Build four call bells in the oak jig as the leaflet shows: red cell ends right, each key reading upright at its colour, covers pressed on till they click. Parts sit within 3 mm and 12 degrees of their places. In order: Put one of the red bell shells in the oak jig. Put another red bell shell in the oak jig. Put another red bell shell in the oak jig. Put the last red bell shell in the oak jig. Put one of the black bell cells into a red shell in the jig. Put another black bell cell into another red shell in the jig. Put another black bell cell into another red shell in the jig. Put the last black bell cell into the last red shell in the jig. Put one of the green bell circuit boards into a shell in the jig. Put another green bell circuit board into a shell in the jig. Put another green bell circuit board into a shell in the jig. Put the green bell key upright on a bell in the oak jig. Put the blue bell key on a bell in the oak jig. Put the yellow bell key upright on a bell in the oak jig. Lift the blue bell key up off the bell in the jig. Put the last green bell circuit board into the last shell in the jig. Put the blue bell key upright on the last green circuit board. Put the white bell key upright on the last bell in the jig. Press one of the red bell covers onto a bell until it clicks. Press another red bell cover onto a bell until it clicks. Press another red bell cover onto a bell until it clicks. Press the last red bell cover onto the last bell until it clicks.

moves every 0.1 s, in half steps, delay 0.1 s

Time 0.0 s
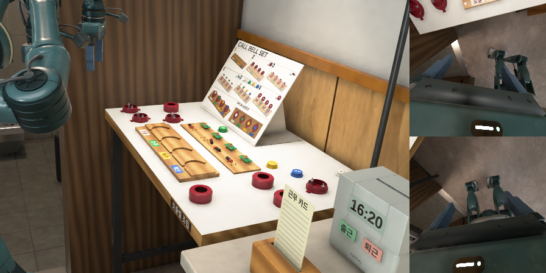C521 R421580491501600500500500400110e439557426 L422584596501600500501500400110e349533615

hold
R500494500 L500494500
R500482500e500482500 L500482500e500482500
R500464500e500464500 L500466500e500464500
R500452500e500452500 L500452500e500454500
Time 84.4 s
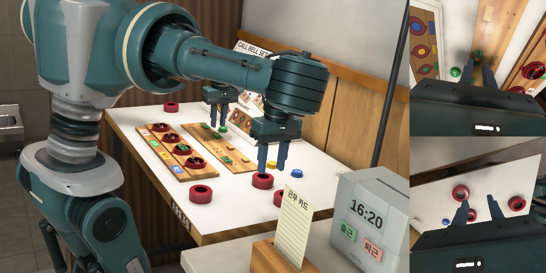C521 R548616499501600500409501458042e539544426 L519630607500600500409500458022e448558624

hold
hold
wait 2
L500522500
L500540498
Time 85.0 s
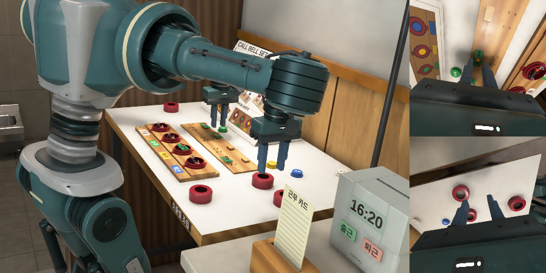C521 R548616499501600500409501458042e539544426 L519630607501600501409501458022e448558624

L500538498
L500524500500500500485
L500512500
L500506500
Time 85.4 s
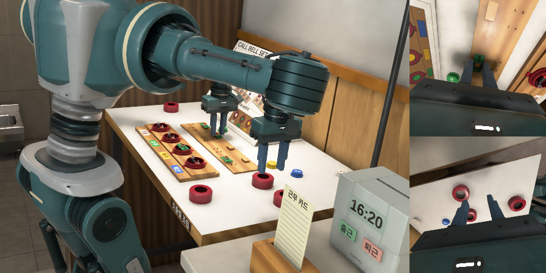C521 R548616499501600500409501458042e539544426 L519637607500600500409501458017e449562623

hold
hold
L500502500500500500495
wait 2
L496476498
L488452495
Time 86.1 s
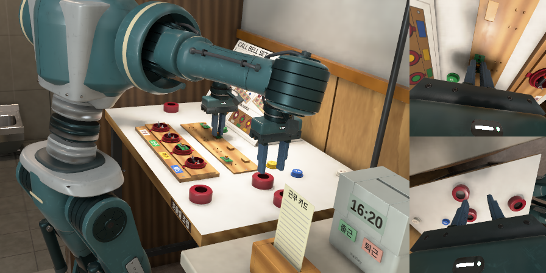C521 R548616499501600500409501458042e539544426 L519637607500600500409501458011e449562622

L460448480e469462529
L427462466e451468538
L407474458
L401486455
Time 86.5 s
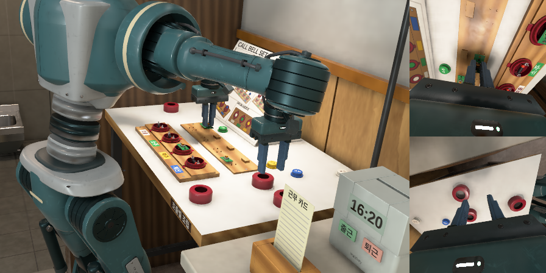C521 R548616499501600500409501458042e539544426 L508627602501600501409502458011e442556628

L401496455
L407504458
L425512463
L444518473
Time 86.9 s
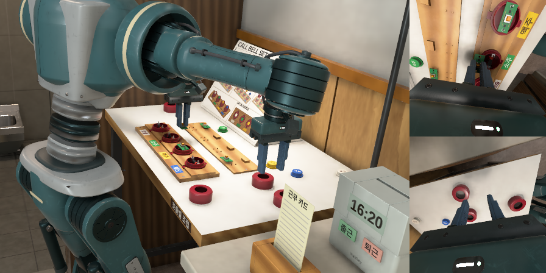C521 R548616499501600500409501458042e539544426 L488627593501600501409501458011e429555634

L469516485
L487508493
L496502498e502494500
hold
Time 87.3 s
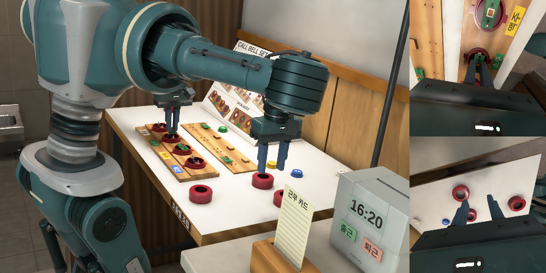C521 R548616499501600500409501458042e539544426 L482629590501600500409501458011e425557635

hold
L500500500500498500500
hold
hold
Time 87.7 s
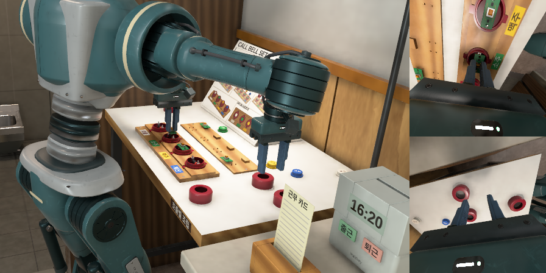C521 R548616499501600500409501458042e539544426 L482629590500600500410501457011e426556635

L500510500
L500518500
L500518500
L500514500
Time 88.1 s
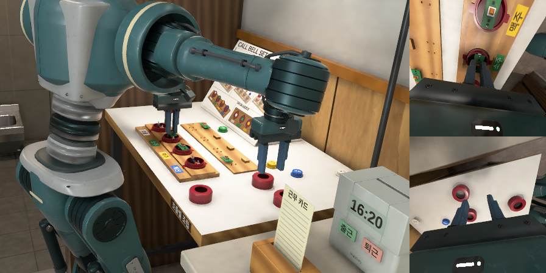C521 R548616499501600500409501458042e539544426 L482632590500600500410501457011e426557635

L500508500
L500504500
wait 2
L500504500500500500514
L500504500500500500507
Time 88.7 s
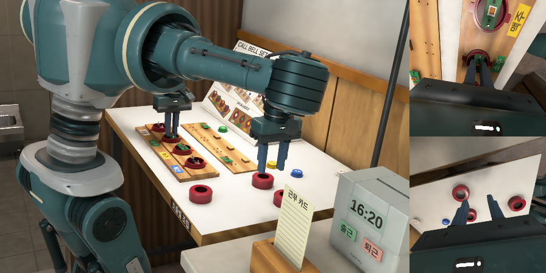C521 R548616499501600500409501458042e539544426 L482633590501600500410501457011e426558635

hold
hold
L502488502
L503468506
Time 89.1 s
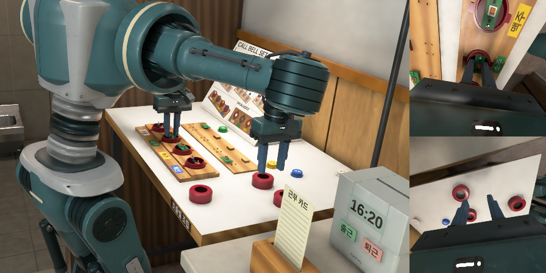C521 R548616499501600500409501458042e539544426 L482633590501600500410501457018e426558635

L516458523
L536468549
L550482571500500500504
L555494579
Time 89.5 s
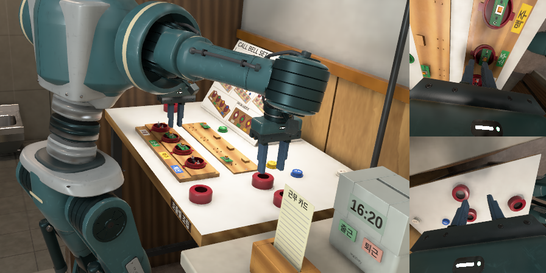C521 R548616498501600500409501458042e539544426 L486626595501600501410501457018e425554636

L555500579e516494495
L555502579e521492494
L553504579
L554510577
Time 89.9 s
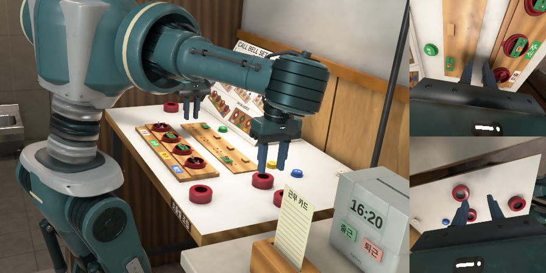C521 R548616499501600500409501458042e539544426 L498626612500600500410500457022e429553635

L545516564
L534520549
L521518532
L511510515
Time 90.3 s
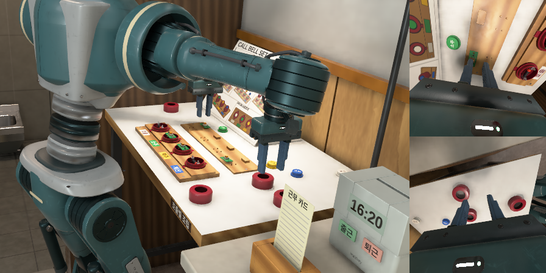C521 R548616499501600500409501458042e539544426 L508629627500600500410500457022e435556632

hold
hold
L500500500
hold
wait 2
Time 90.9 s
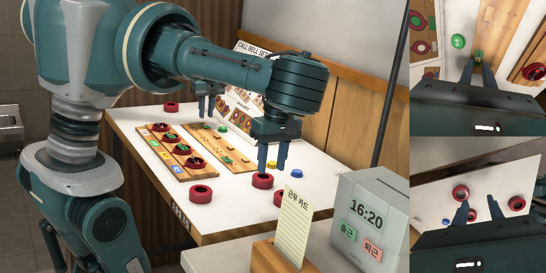C521 R548616499501600500409501458042e539544426 L509630629501600500410501457022e436557631

L500522500
L500540502
L498538502
L500522500500500500485
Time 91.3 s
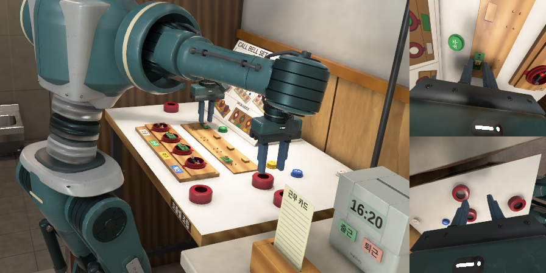C521 R548616499501600500409501458042e539544426 L509635629501600500410501457022e437559630

L500512498
L502506500
hold
hold
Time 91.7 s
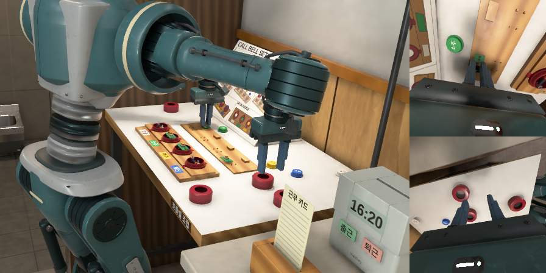C521 R548616498501600500409501458042e539544426 L510637629501600500410501457011e437561630

L500504500500500500495
hold
L498500500
L496478500
L488452495e481468514
L460446480e460464525
L427462466e435470531
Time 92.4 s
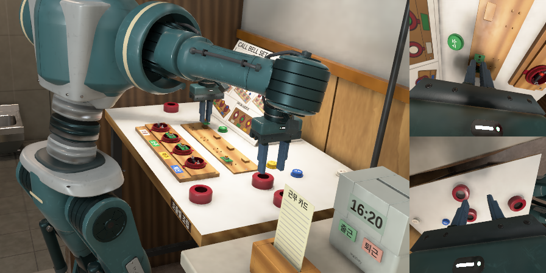C521 R548616499501600500409501458042e539544426 L508632628501600500410501457011e435558631

L407476458
L401486455
L402496453
L407502456
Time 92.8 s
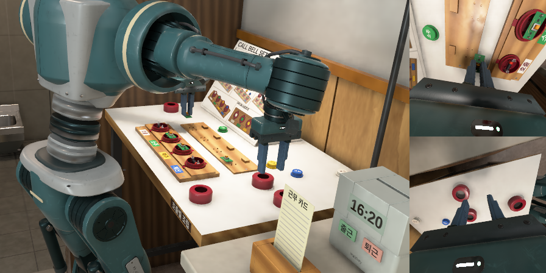C521 R548616499501600500409501458042e539544426 L490626620501600501410501457011e419553638

L423512463
L444520473e464502503
L469516485
L487506493
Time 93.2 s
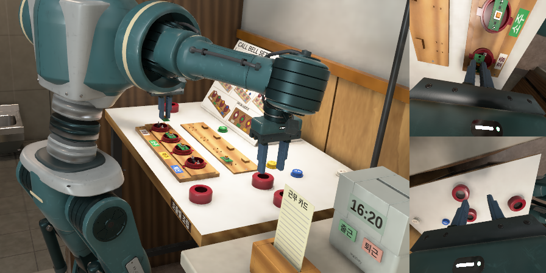C521 R548616499501600500409501458042e539544426 L474628612501600500410501457011e407553639

hold
L498502500500502500500
hold
hold
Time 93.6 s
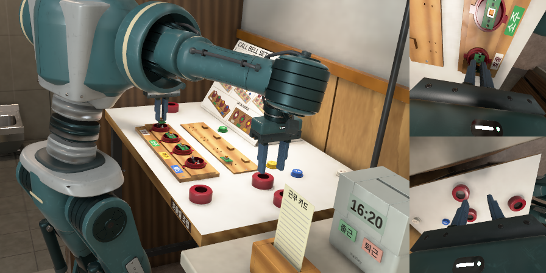C521 R548616499501600500409501458042e539544426 L472629611501600500409501458011e406553639

hold
L500510500
L500518500
L500518500
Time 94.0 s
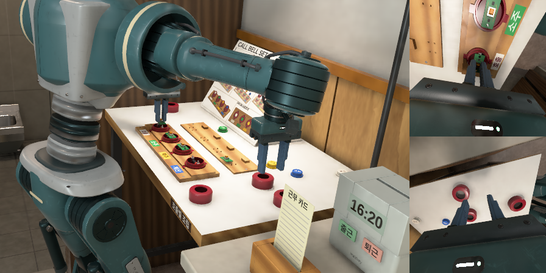C521 R548616499501600500409501458042e539544426 L472631611501600500409501458011e406554639

L500514502
L500508502
L500504500
L500504500
hold
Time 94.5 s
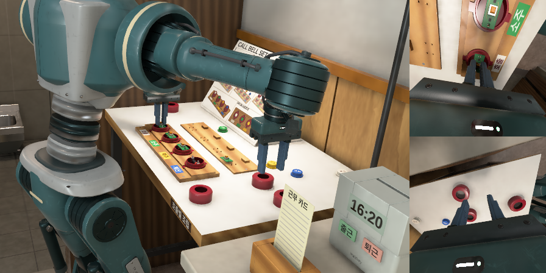C521 R548616498501600500409501458042e539544426 L472633611501600500409501458011e406555639

hold
L500504500500500500514
L500504500500500500507
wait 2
L500486500
